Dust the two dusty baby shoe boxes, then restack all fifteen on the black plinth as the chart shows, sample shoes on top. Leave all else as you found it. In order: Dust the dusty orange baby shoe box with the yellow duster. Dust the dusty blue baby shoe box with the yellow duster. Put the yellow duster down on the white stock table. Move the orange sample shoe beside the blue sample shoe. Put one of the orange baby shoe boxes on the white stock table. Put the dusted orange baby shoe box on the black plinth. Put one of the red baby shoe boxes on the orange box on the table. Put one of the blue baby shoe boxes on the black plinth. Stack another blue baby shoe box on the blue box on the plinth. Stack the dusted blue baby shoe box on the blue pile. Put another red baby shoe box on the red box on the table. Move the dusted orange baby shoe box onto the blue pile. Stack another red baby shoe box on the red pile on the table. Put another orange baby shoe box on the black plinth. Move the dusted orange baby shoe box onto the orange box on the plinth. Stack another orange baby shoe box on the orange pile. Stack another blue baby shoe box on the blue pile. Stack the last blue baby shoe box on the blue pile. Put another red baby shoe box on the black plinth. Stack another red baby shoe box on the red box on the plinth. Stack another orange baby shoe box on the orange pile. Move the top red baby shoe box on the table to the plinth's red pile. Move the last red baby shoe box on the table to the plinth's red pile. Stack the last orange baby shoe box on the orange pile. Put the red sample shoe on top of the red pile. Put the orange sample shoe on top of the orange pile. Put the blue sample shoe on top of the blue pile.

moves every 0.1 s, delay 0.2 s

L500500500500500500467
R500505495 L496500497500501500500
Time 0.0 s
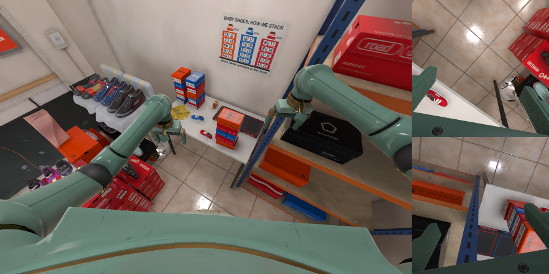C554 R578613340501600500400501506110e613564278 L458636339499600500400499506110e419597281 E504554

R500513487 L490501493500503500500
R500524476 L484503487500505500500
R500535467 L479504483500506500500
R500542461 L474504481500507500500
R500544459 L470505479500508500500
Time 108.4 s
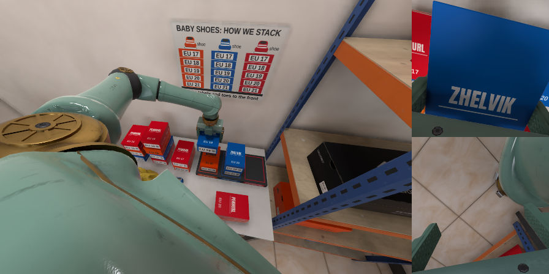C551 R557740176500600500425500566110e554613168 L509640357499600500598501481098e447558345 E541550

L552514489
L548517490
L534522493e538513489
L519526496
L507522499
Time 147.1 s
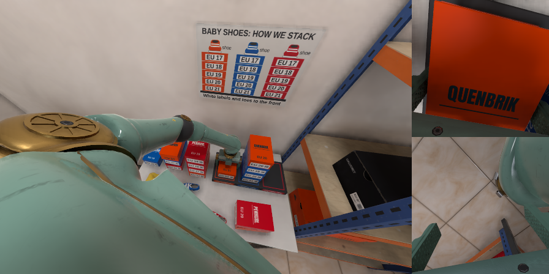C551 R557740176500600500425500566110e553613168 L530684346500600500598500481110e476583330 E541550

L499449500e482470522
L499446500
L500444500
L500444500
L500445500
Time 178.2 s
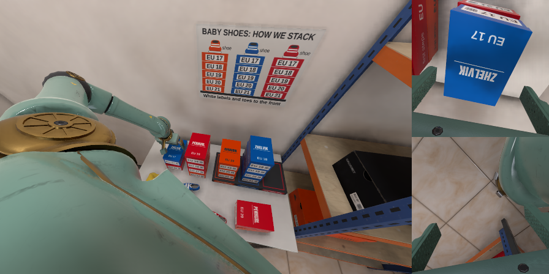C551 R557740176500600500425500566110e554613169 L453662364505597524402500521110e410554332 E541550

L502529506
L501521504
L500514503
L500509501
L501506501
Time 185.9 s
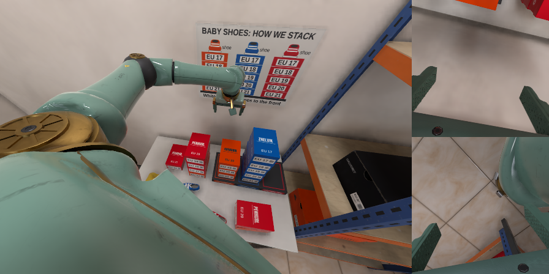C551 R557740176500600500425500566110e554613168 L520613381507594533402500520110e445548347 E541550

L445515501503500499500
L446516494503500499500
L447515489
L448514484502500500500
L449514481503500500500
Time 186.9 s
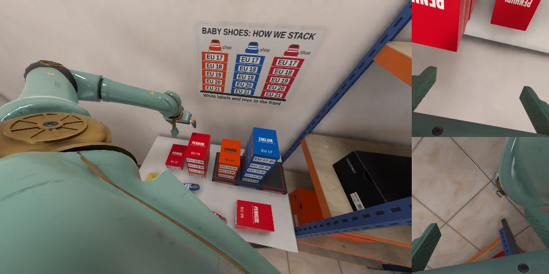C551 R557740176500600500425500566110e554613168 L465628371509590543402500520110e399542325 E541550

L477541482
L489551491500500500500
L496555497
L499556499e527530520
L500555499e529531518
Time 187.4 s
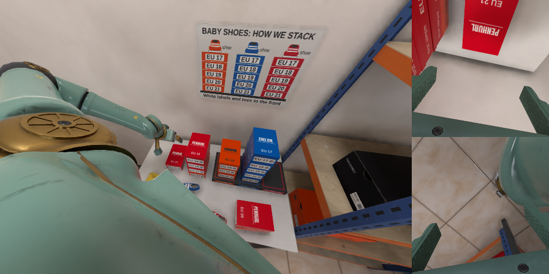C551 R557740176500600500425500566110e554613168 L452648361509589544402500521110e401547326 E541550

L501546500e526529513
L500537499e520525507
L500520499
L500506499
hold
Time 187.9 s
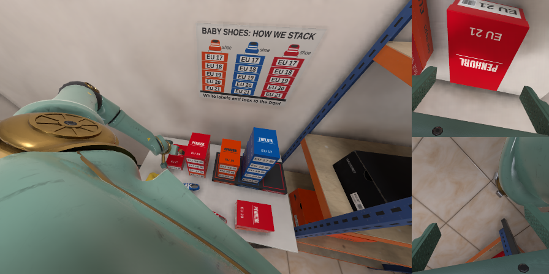C551 R557740176500600500425500566110e554613168 L452673361509589544402500521110e413561332 E541550

hold
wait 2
L503509504500498500500
L505520509500497500500
L506529512500497500500
L505533513
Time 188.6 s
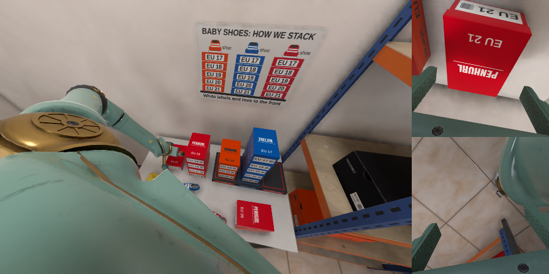C551 R558740176500600500425500566110e554613168 L453676362509589545402500519110e416564333 E541550

L503529511
L502521508
L501513505
L501509503
L500506502
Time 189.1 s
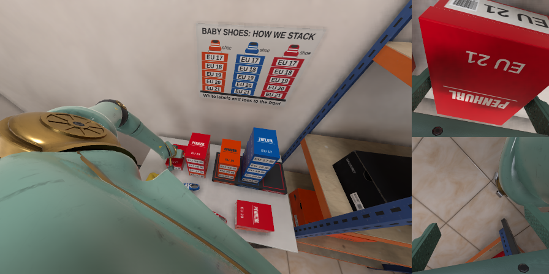C551 R557740176500600500425500566110e554613168 L454690368508589545401500517110e425575332 E541550

L500504502
hold
hold
hold
L499500500500500500491
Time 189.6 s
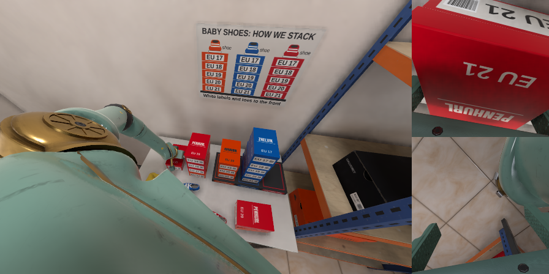C551 R557740176500600500425500566110e554613168 L454693369508589545401500517110e426577332 E541550

hold
L500500500500500500494
hold
hold
hold
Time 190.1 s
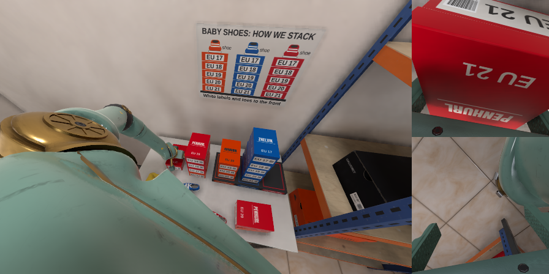C551 R557740176500600500425500566110e554613168 L454693369508589545401500517098e426577332 E541550

L500497500e502496503
L500492500
L500486500
L500483499
L500482500
L500485500
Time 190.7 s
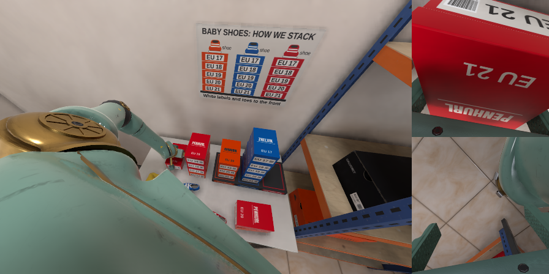C551 R557740176500600500425500566110e554613168 L454687369508589545401500517098e425573333 E541550

L500490500
L500495500
hold
hold
L500488500
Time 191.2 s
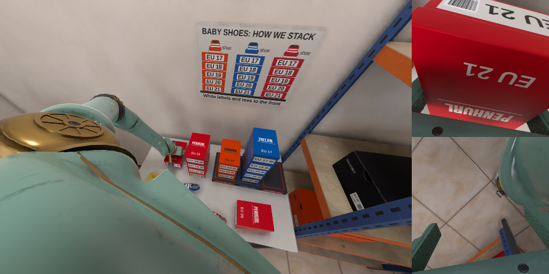C551 R557740176500600500425500566110e554613168 L454684369508589545401500517098e422569334 E541550

L500474500
L500459500
L500450500
L500445501
L500444501
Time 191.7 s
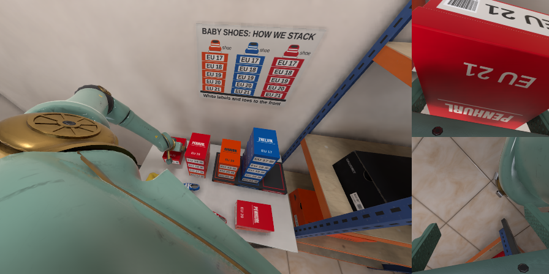C551 R557740176500600500425500566110e554613168 L454668369508589545401500517098e414558333 E541550

L500444501
L502444501
L506445502
L513447502500501500500
L526454504500503500500
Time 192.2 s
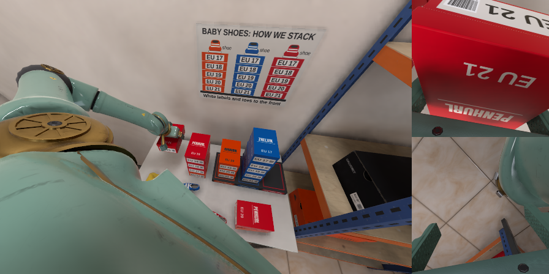C551 R558740176500600500425500566110e554613168 L456636369508589544401500517098e400544325 E541550

L538461505500504500500
L546465506500505500500
L547468506501505500500
L547469506501505500500
L546470505500505500500e529498523
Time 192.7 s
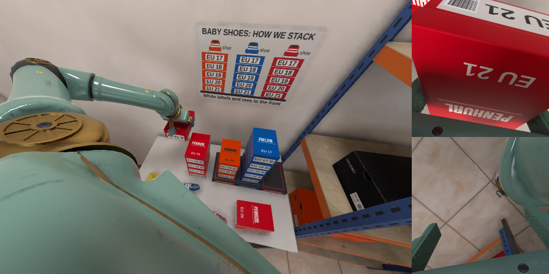C551 R557740176500600500425500566110e554613168 L474619371511589544403500524098e404543329 E541550

L540474504500504500500e526496519
L532478504500503500500
L518488501500502500500
hold
L500499500
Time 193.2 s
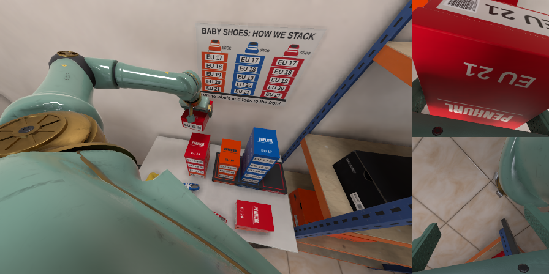C551 R557740176500600500425500566110e553613168 L493607373513589543405500530098e416542338 E541550

hold
hold
B501496501
B502490503
B503482506
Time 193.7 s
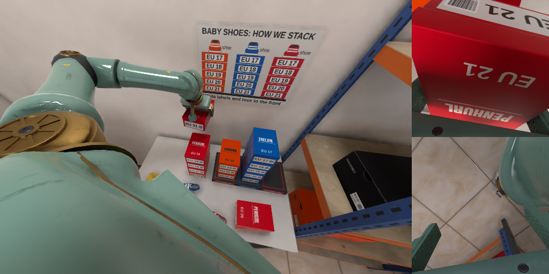C551 R558740176500600500425500566110e554613168 L493607373514589543405500530098e417542337 E541550

B505475508
B507467511
B508461513
B509455514
B510449516
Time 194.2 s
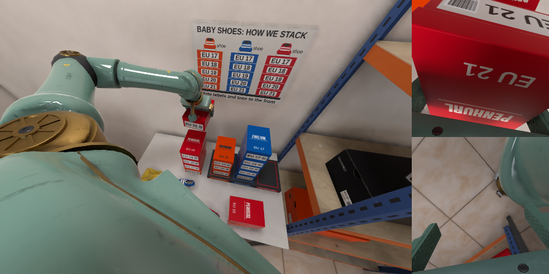C551 R558740176500600500425500566110e554613168 L493607373514589543405500530098e416542337 E541550

B511445518
B512441519
B513438519
B513436520
B513436521
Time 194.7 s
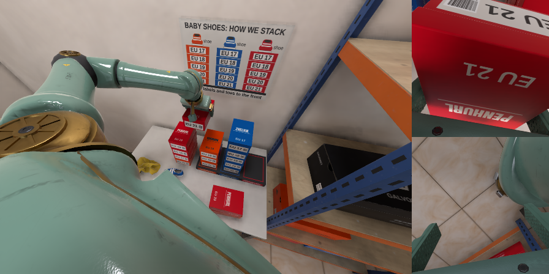C551 R558740176500600500425500566110e554613168 L493607373514589543405500530098e416542338 E541550

B514436521
B514436520
B513438519
B512442518
B511446518
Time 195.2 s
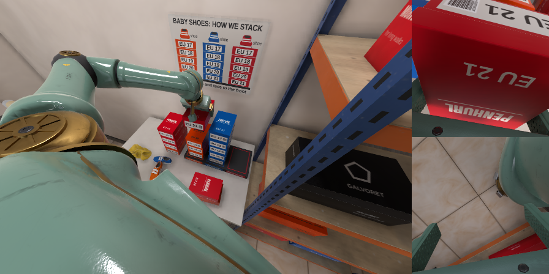C551 R557740176500600500425500566110e553613168 L493607373514589543405500530098e416542338 E541550

B510450517
B509455514
B508460512
B506468510
B505475508
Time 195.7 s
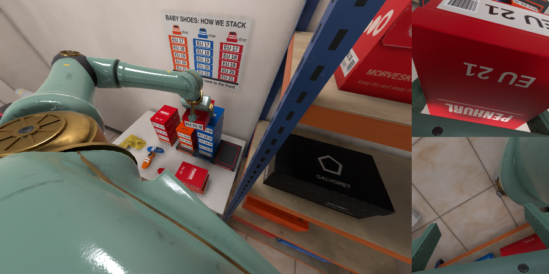C551 R557740176500600500425500566110e553613168 L493607373513589543405500530098e415542338 E541550

B504483506
B502490503
hold
hold
hold
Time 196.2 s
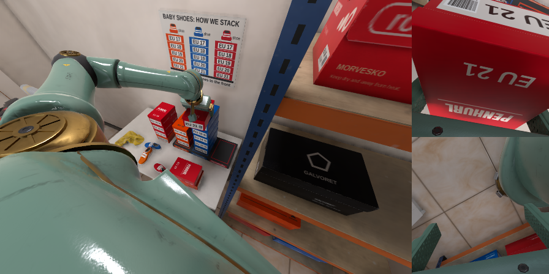C551 R557740176500600500425500566110e553613168 L493607373513589543405500530098e416542338 E541550

hold
hold
hold
hold
L511497501500501500500
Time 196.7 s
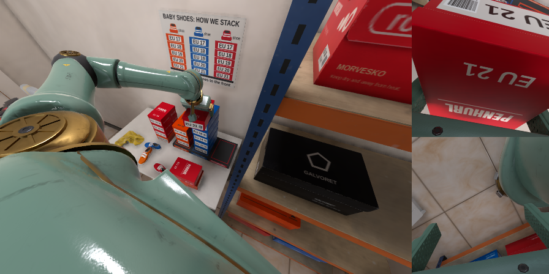C551 R557740176500600500425500566110e553613168 L493607373514589543405500530098e416542338 E541550

L526495503500503500500
L541495504500504500500
L551497506500505500500
L556499506500506500500
L555503506501506499500
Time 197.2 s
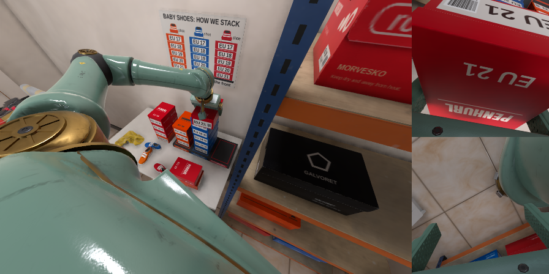C551 R557740176500600500425500566110e554613168 L508606375516589542406500535098e429543344 E541550

L547516504501505499500
L537531503500504499500
L521544502e526519500
L508552501
L500556499501501500500
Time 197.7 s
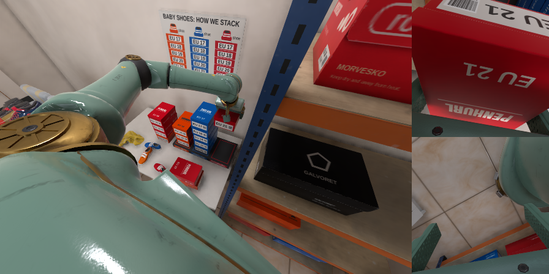C551 R557740176500600500425500566110e553613168 L531620378519589541409500542098e451550347 E541550

L498556499
L499556499
L499556499500500499500
L498556499e517527490
L498556499
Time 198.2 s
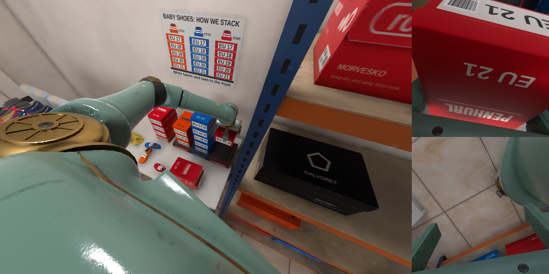C551 R557740176500600500425500566110e553613168 L531647378519589541410500543098e458565343 E541550

L499556499
L498555499
L498547499
L498538499
L499527499
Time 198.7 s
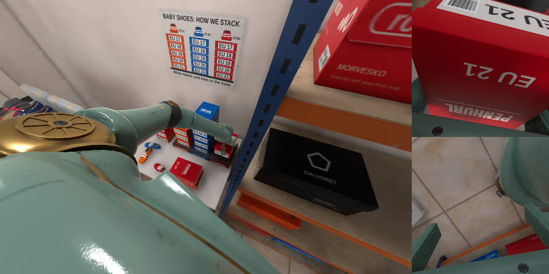C551 R557740176500600500425500566110e553613168 L531676378519589541410500543098e469581334 E541550

L499517500
L498509500
L498506500500500500512
hold
hold
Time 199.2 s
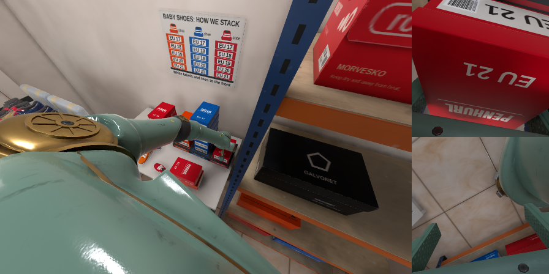C551 R557740176500600500425500566110e554613168 L531686378520589541410500543099e476587328 E541550

hold
L500500500
hold
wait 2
L499491499
L499481499e486485516
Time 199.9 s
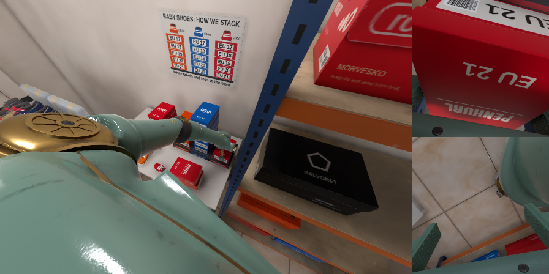C551 R557740176500600500425500566110e554613168 L531686378520589541410500543110e476587327 E541550

L500466501
L500456500
L499447500
L499442500e475467521
L500440501e479466518
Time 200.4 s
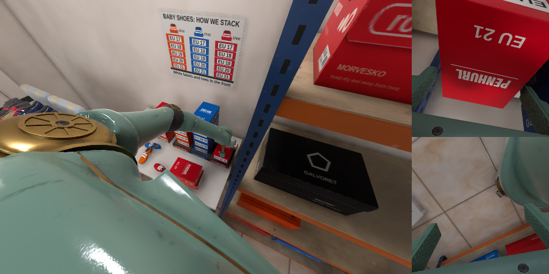C551 R557740176500600500425500566110e554613168 L531670378520589541410500543110e464575338 E541550

L500440501e482467515
L500441500
L499441499
L498441497500502501500
L496444491500505501500
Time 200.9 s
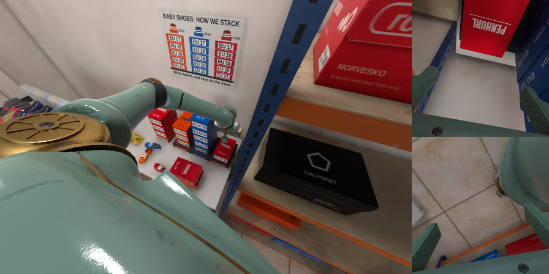C551 R557740176500600500425500566110e553613168 L531639378520589541410500543110e454559345 E541550

L490459475500513501500
L482475458499522500500
L475488450499529500500e457488494
L470497450500531500500
L466507453500532500500
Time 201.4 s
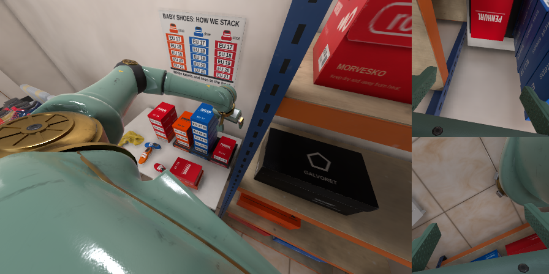C551 R557740176500600500425500566110e553613168 L525617365529589535423500563110e437549345 E541550

L463515457499532500500
L461526465499530500500
L461535472500528500500
L461540478500526500500
L460540483500524500500
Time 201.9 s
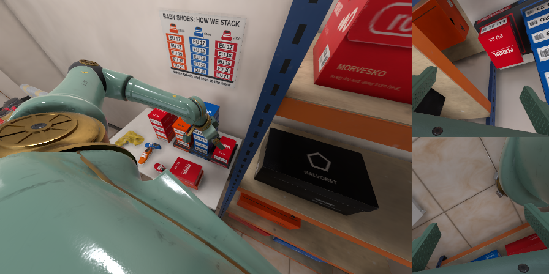C551 R557740176500600500425500566110e554613168 L506625343543589515469500595110e415549336 E541550

L458540487500524500500
L457539490500523500500
L457537495500522500500
L458535498500521500500
L463531499501519500500
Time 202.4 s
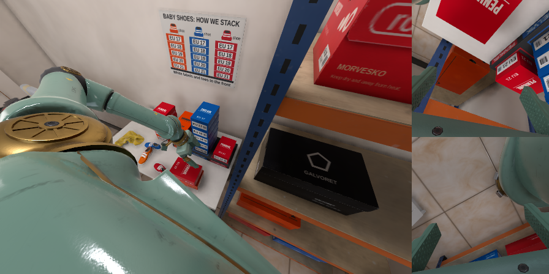C551 R557740176500600500425500566110e554613168 L485646335545589494512500599110e407549331 E541550

L470525500501515500500
L482514500501509500500
L493505500
L499500500500501501500
hold
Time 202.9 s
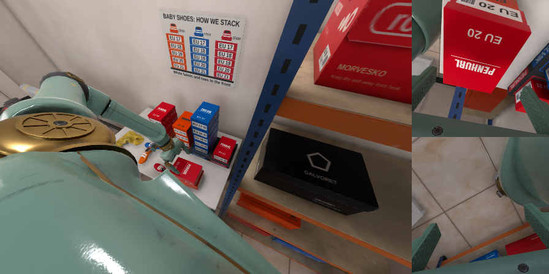C551 R557740176500600500425500566110e554613168 L470659335543589483537500593110e407551330 E541550

hold
L498500497500502500500
L496502494500503500500
L500510493
L506519494
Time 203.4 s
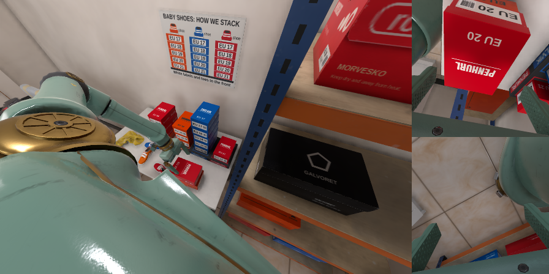C551 R557740176500600500425500566110e554613168 L469659334542589482539500592110e406551330 E541550

L510529495e522519511
L513533495
L511530495
L507522496
L505514498
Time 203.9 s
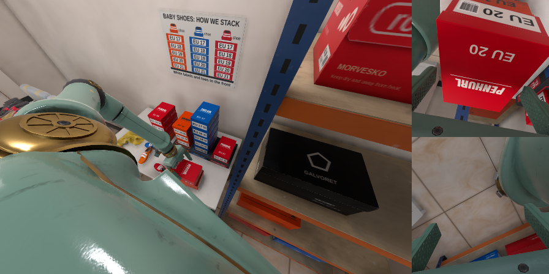C551 R557740176500600500425500566110e553613168 L473672331541589482540500592110e416561334 E541550

L503510499
L502506499
L501504499
hold
hold
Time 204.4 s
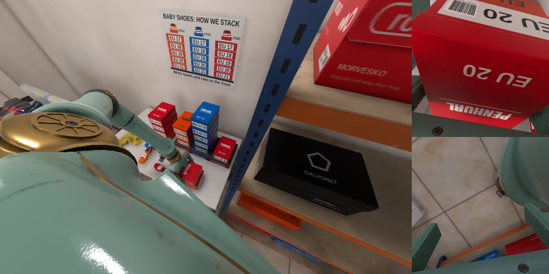C551 R557740176500600500425500566110e554613168 L476678330541589482540500592110e419566334 E541550

hold
L500500500500500500491
hold
L500500500500500500494
hold
L500499500
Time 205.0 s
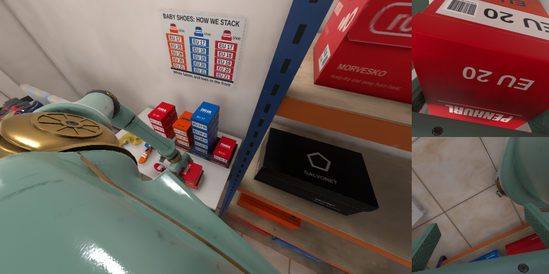C551 R557740176500600500425500566110e554613168 L476679330542589482540500592099e419566334 E541550

L500495500
L500490500
L500484500
L500481500
L500483500
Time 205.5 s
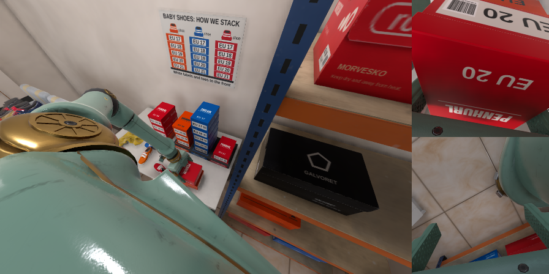C551 R557740176500600500425500566110e554613168 L476676330541589482540500592098e418563335 E541550

L500487499
L500492499
hold
hold
hold
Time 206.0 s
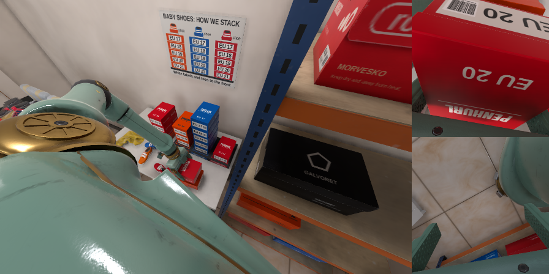C551 R557740176500600500425500566110e554613168 L476669330541589482540500592098e416559335 E541550

L504489503500498500500
L507476506500495500500
L511461510500492500500
L515451511499489500500
L517445512499488500500
